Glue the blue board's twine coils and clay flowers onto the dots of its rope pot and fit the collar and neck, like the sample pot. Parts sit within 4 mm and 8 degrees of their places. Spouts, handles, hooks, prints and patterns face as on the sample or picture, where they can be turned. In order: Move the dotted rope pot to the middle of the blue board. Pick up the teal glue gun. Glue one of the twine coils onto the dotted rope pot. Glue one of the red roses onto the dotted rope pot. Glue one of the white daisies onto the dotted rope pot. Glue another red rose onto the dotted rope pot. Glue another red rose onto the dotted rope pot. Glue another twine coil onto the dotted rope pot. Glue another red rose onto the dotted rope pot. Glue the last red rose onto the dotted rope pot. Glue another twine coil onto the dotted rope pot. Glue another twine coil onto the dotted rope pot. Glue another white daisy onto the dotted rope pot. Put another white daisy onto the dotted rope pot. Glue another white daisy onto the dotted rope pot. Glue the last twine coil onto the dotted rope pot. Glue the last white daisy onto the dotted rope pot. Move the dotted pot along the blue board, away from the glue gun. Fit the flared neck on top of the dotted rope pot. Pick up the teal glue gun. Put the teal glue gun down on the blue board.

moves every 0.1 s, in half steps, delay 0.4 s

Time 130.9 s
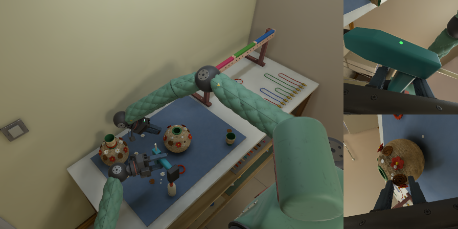C549 R476793472585553504447584513032e539696467 L489758405596499527495401514048e427779266

R504500500500500500509
R504498502500500500509
R504498500500500500509
R503498499500500500509
R503496499500500500509
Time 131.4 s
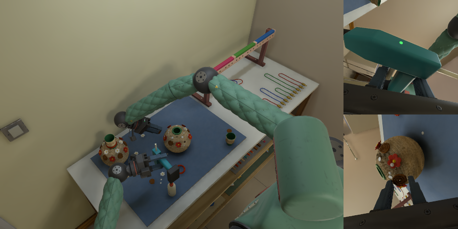C549 R477794474586551504449585513032e537696465 L489758405596499527495401514048e427778266

R503496499500500500509
R504496500500500500509
R504498500500500500509
R506498501500500500509
R506498501500500500509
R506496501499500502509
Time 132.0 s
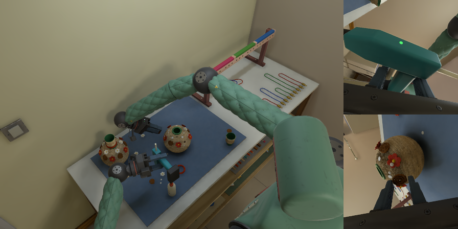C549 R477794474586550504450585513032e537696465 L489758405596499527495401514048e427778266

R505496498499500502509
R504496500502500501509
R503498499500500500509
R510500503500500500509 L503498499500500500496
R523508512500500500509
R534512517500500500509 L504496500500500500510
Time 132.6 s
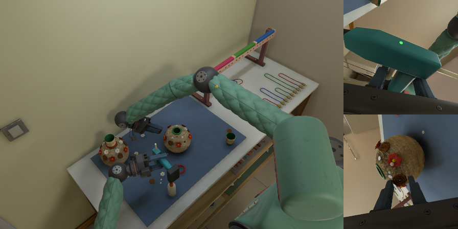C549 R477794474586551504449585513032e537696465 L489758405596499527495401514048e427778266

R533512510500500500509 L504496500500500500503
R524510501500500500509 L504496500
R518508496502500501509
R514504494500500500509
R509500496500498500509
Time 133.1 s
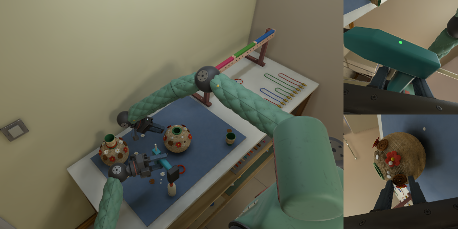C549 R481796476586550504450585513032e540696467 L489758405596499527495401514045e427778266

R508500497500500500510 L502496501500500500497
R507500499500500500505 L504496502500500500496
hold
R505496498
R505494498
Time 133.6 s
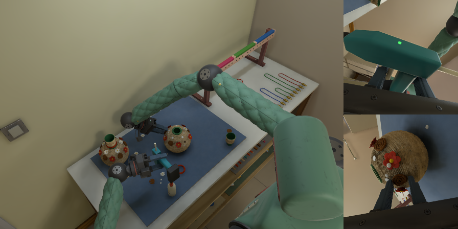C549 R484798476586550504449585513032e542696469 L489758405596499527495401514049e427778266

hold
hold
hold
hold
hold
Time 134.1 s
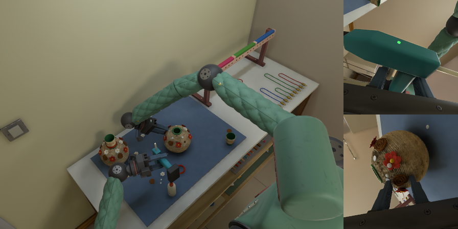C549 R485798476586551504449585514037e542696469 L489758405596499527494401514046e427778266

R503498499
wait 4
R503498499
hold
hold
R502498501
R496496503
R492492503
R487486503
R486484506499498502500
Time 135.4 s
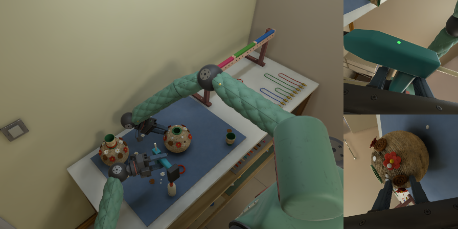C549 R484798476586550504450585514037e542696469 L489758405596499527494401514046e427778266

R490482515498496504500
R504480529495492506500
R521478547490486511500
R541480561487478516500
R562482569483474521500
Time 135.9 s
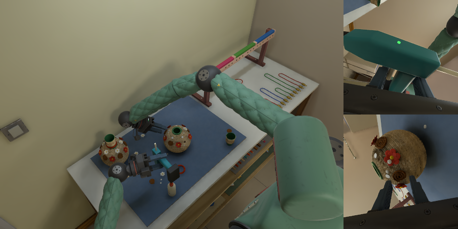C549 R481796477586551505449585513037e540696467 L489758405596499527494401514046e427778266

R574486566482472522507
R583492562483472521500
R588496556483470521500e597470547 L503496504
R592498548483470521500 L507496517
R594500540482472522500 L513494536
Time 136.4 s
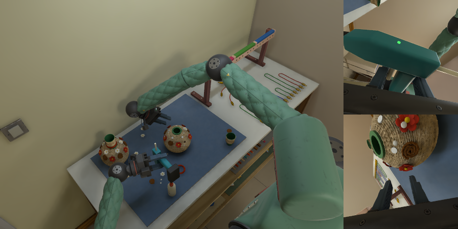C549 R490792491577562512438578494037e552688475 L489758405596499527495401514046e427778266

R599506534482472522500 L520492557
R605510528482472522500 L525490575
R606512520483472521500 L530492591
R604514512483472521500e627502519 L532490597e511510611
R601516504481472520500 L531490598e513504612
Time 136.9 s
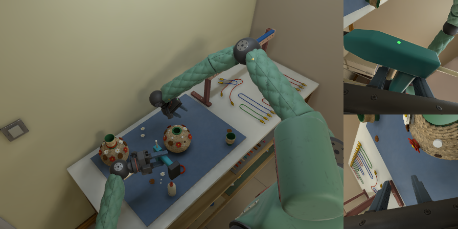C549 R510792503562576520430564468044e582677489 L490758409596499527495401514046e428779270

R601518495481472520500 L529490598
R603522487483470521500 L529490598
R598524482482470522500 L530492596
R598528475482472522500 L529494598498498499500
R593530471483472521500e625532478 L528494595e528490606
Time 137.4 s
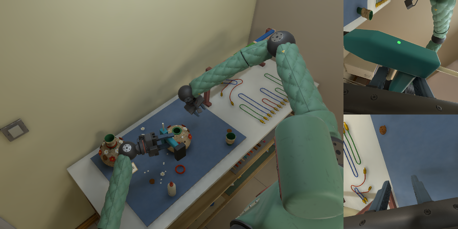C549 R536796508541589520432544442044e619675495 L497756432596499527495401514046e430782293

R588534468484472519500 L528496592
R581536464484472519500e622554467 L524500590
R573540463484474519500e617572463 L525508584500500500500
R561542468485478517500e594572464 L522514572
R543538477489482513500e563558473 L516518553e525492548
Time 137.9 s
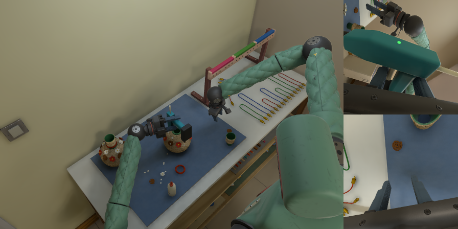C549 R563804503517598512445519418044e658681492 L506755460596499527494401515046e436782319

R523528485493488510500e530540486 L507520530e525500539
R507512490e504520497 L499512511
Re494506504
hold
hold
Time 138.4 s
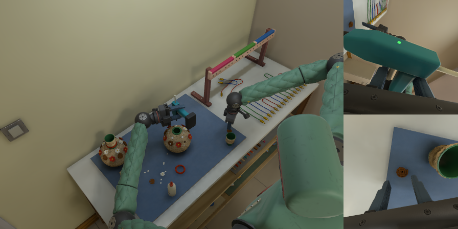C549 R578814496502600502461502408044e687696482 L511759478596499527494401515046e444780338

hold
hold
R497496496
R496496496
hold
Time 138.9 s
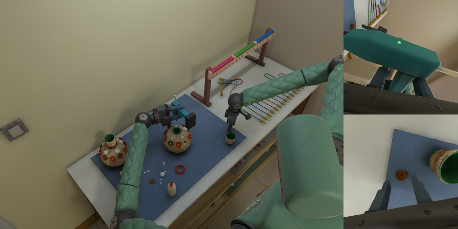C549 R580816495500600500463500407044e689698481 L511761480596499527494401515046e446780340

hold
hold
R501526498e480526508 L499522497504500502500
R501554498500500500497e473534513 L499546497507500504500
R501554498e470528514 L499546497505500503500
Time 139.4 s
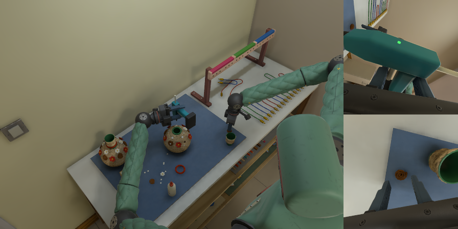C549 R579816495500600500463500407044e689698481 L511761480596499527494401515046e446780340

R498528499500500500500e477516511 L499524497
R500508496500500500497e482506509
Re486508506
R501496498
R501496498500500500497 L499494497500500500497
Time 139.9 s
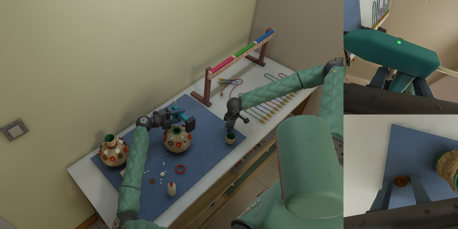C549 R579825496500600500463500407041e686703482 L511768480596499527496401512046e447783339

hold
R498496499500500500497
hold
hold
R500492496
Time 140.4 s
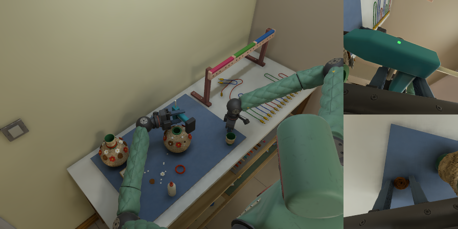C549 R579826495500600500463500407035e686704482 L511769480596500527496401512045e448783339

R502490496
R501490498 L500496496500500500503
hold
R499496497
L501496498
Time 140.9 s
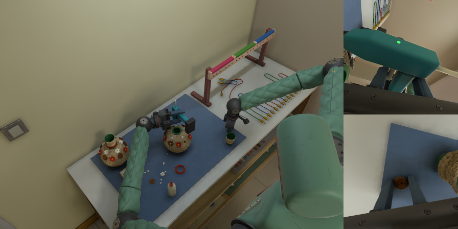C549 R579826495500600500463500407032e686704482 L511769480596500527496401512045e448783339

L501496498501500498497
hold
hold
hold
L499496497500500500496
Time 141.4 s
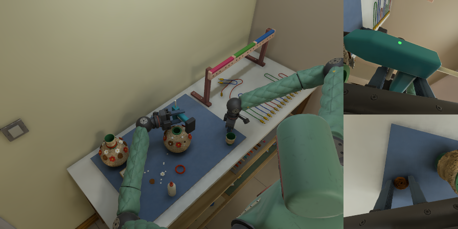C549 R579825495500600500463500407032e686703482 L511769480596500527496401512049e448783339

hold
hold
hold
L500494496500500500503
hold
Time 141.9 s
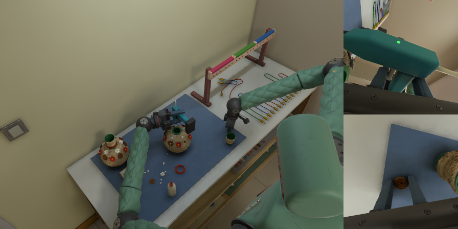C549 R579825495500600500463500407032e686703482 L511769480596499527496401511044e448783339

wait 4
R497482496500498500500 L497484496
R490466497496498500500 L494470495
R471452499486494502500 L477456488
R451448500478490504500 L460452482
R428446502470488505500e435486532 L440456477
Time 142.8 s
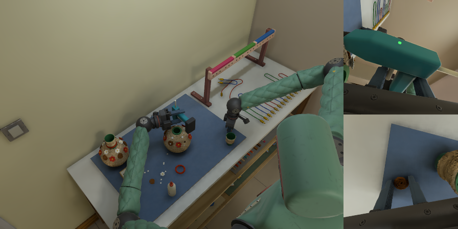C549 R579825495500600500463500407032e686703482 L511769480596499527496401511048e448783339

R412450501466488505500 L437468475e473480491
R405456502466486505500 L445480477
R401458502466486505500 L460482482
R403462501466486505500 L481492488
R403462501465486507500
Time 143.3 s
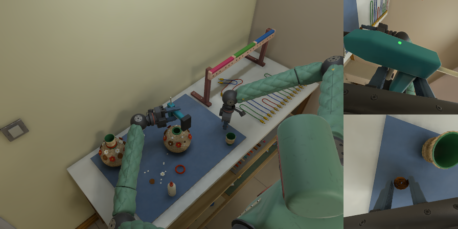C549 R570815496498599485469485406032e681701485 L503760477596499527496401511048e443780337

R402462500465486507500
R403466498466486505500
R398466498466486505500
R399468496466486505500
R400468494463486506500
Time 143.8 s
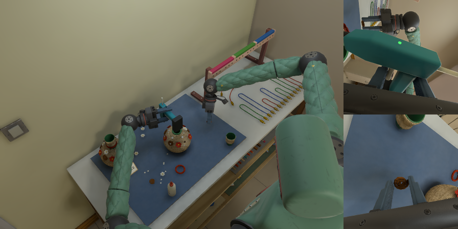C549 R545805497497590456481456412032e658701493 L495758474596499527496401511048e439778334

R403472492466488505500
R408478487468488506500e365546493
R418482481472488506500
R437492478478490504500
R461498476484494501500
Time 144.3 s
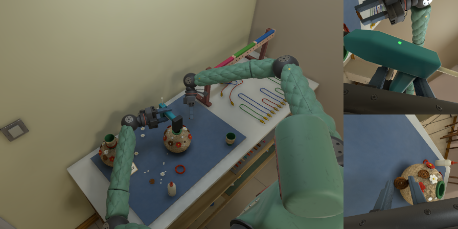C549 R519797497501571430494430429032e631709496 L495758474596499527496401511048e439778333

R483500485
R495498493497500501500
hold
hold
R496504485
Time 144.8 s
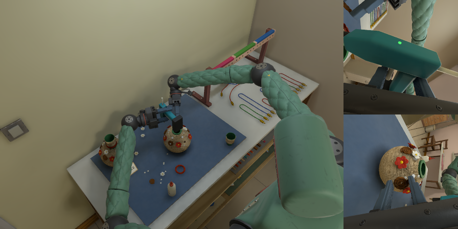C549 R501794494505554416503416446032e608718494 L495758474596499527496401511048e439778333

R492510471
R494512468
R499508475
R503508481
R502506483
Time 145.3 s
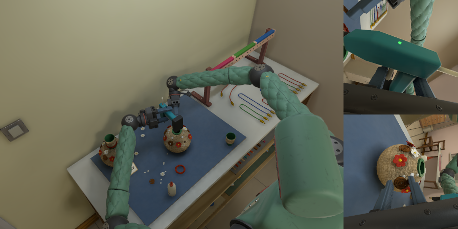C549 R499795492505552415503415448032e607719494 L495758474596499527496401511048e439778333

hold
R501498494500500500504
hold
hold
hold
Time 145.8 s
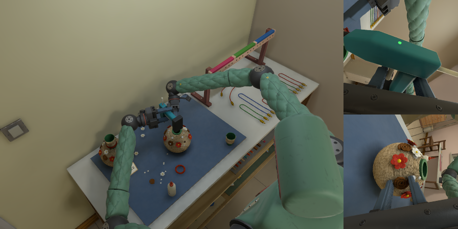C549 R499798486505552415503415448032e608720494 L495758474596499527496401511048e439778333

hold
R500494496
hold
R500494496
hold
hold
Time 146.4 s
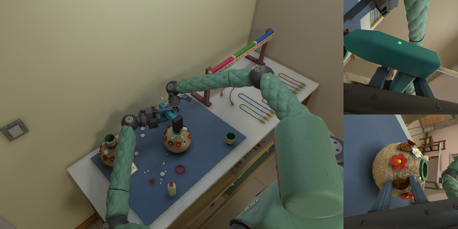C549 R499799486505552415503415448036e608720494 L495758474596499527496401511048e439778333

hold
hold
hold
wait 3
R501498498
hold
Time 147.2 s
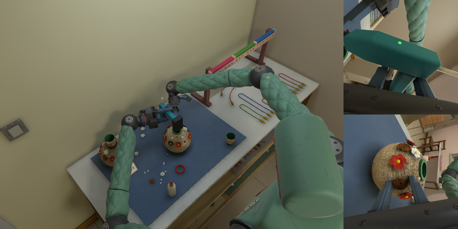C549 R499798486505552415503415448036e608720494 L495758474596499527496401511048e439778333

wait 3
R499496502
R498492508
R498488513
R499484515502500501500
R496486518505498503500
R490486520509498504500
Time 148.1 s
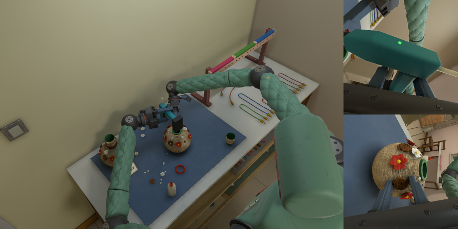C549 R499798486505552415503415448036e608720494 L495758474596499527496401511048e439778333

R476488521513500511500e457494496
R462490526519500516500e455492495
R445494524526500520500
R435502519529498522500
R431506512530498524500
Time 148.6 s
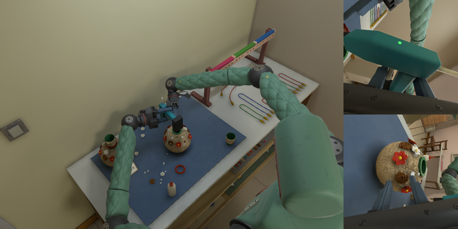C549 R497796491505555416505416446036e606719494 L495758474596499527496401511048e439778333

R430508510530500524500
R430510510530500524500
R429514507529498523500
R428516506530498524500
R430516505530500524500
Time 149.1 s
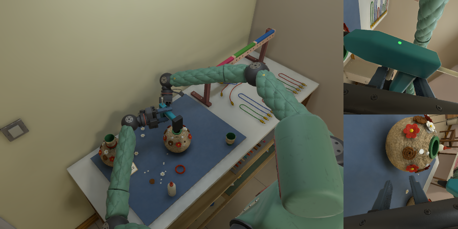C549 R484796497495571430519431430036e600715494 L495758474596499527496401511048e439778333

R431516503530500524500
R431520503529500523500e456514485 L502494496
R432526502530500524500e449518486 L508484488
R439530505529500523500e456522485 L513476479
R448534501527498522500 L524466465
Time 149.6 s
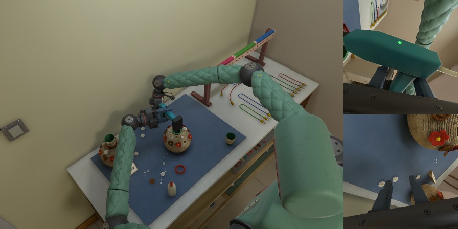C549 R465801500479584450532457415036e594714492 L495758474596499527496401511048e439778333

R460536500523500521500 L530466457
R476532499519500516500 L526488466
R487526500514500512500 L514514480
R494516499508500506500 L506518492500500500500
R499506497504500502500
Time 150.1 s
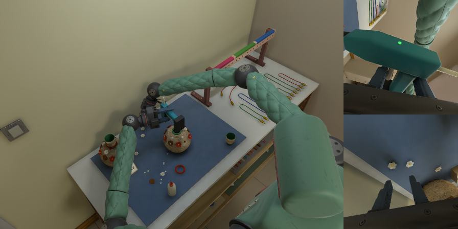C549 R449808502462588471539487409036e587716491 L498754471596499527496401511048e438778331

hold
L500496496
hold
hold
R500494496
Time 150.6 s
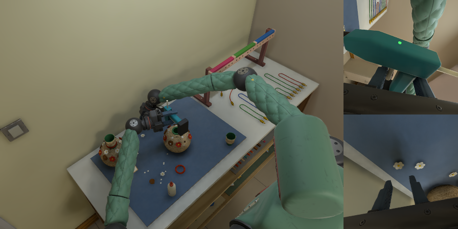C549 R445815502454586480539500408036e587719490 L501755466596499528496401511048e438780327

hold
hold
R502496496
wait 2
R502526496 L501522498e508504506
R502552496500500500497 L499546497
R502554496 L499546497
R498530499 L499526497
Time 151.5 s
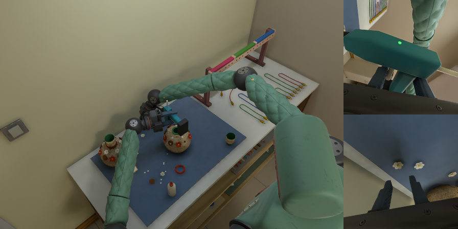C549 R445814502454587480539500408036e587718490 L501755466596499527496401511048e438780327

R501510498502500501497 L501506498
L502498496
hold
R499496497501500498497 L502496496500500500494
R499496497
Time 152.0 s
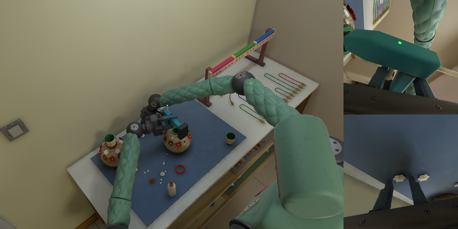C549 R445824501454586480540499408033e585725488 L501764466596499527496401511048e440783326

R499496497500500500497
L499496497
R501496498500502500497
hold
L499496497500500500503
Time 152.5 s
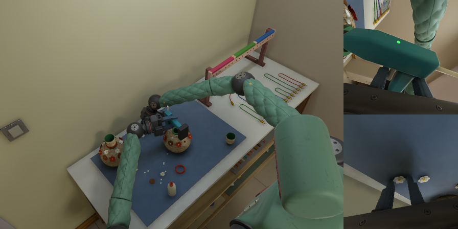C549 R445824501454587480540500408027e585725488 L501764466596500527496401511044e440783326

R502492496
R502488496
R501490498502500501496
R499494497502500501509 L502496496
hold
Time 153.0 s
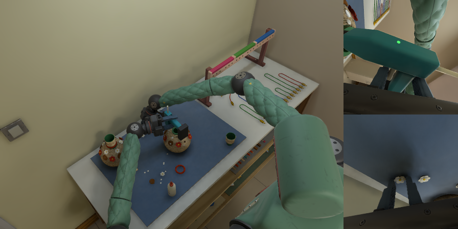C549 R445824502454587480539500408023e585724488 L501764466596500527496401511044e440783326

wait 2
R501496498500500500509
R501496498500500500509
R502496496500500500509
R502494496500500500509
R501494498500500500509
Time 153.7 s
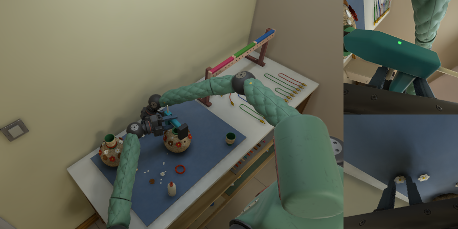C549 R445823502454587481539500408023e585724489 L501764466596500527496401511048e440783326

R502486496501500498509 L500488496
R503474495500498496509 L502474492
R512452490498498490509 L504466475
R528434480495498484509 L507464450
R547420472494498477509 L510474427e480502450
R564416463493498470509 L514484418e483506440
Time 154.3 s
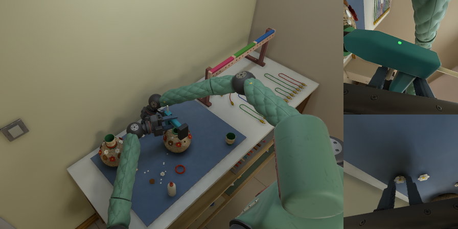C549 R446823502454587480539500408023e586724489 L501764466596500527496401511048e440783326

R575418457492498467509 L513498426e491512446
R581418454490498466509e508440506 L510500440e496512460
R587422452488496465509e511444505 L506502461
R588426450488496465509e510450503 L502498483e504504497
R586434449490496466509 Le504502509
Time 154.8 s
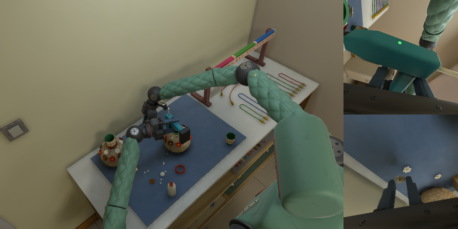C549 R454807497468592476539490409023e590710492 L503757453596500528496401511048e435783315

R581442449491498469509
R567460451492498471509
R552482454494498477509
R530500466495498484509
R513504482497500492509
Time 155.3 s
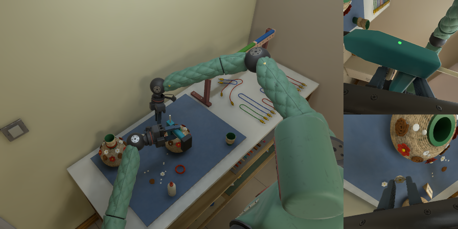C549 R474790486493595469536473411023e598693494 L505758445596500528496401511048e434784307

R503500495499500497509
R501496498500500500509
R502496496499500502509
R502496496501500503509
R502498496502500501509
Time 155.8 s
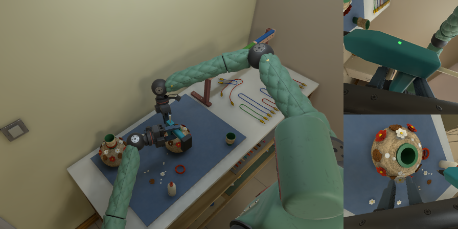C549 R487784476512592464531462413023e600689495 L504758445596500527496401511048e434784307

R501496498500500500509
R501498498500500500509
R501498498500500500509
R501498498500500500509
R499496497500500500509
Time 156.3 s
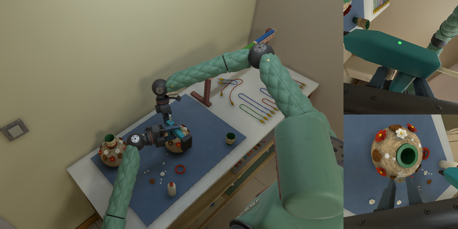C549 R487784476512593464532462413023e600689495 L505758445596500527496401511048e434784307

R500496496500500500509
R502496496500500500509
R501496498500500500509
R501498498500500500509
R501498498501500498509
